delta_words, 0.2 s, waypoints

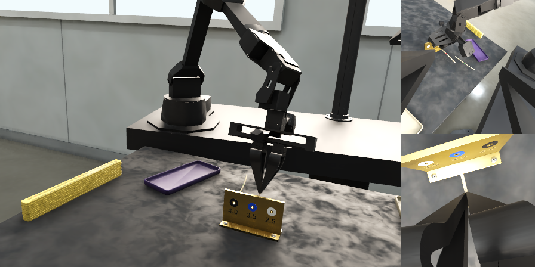R 120 273 583, -15 95 -27, -91 -3 40, 1. L 397 23 713, -92 37 -15, -17 -3 98, 66. Camera 1130, 1 29 96, 100 -4 0

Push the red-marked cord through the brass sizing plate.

R left 4 near 7 close 1 L tipaway 0
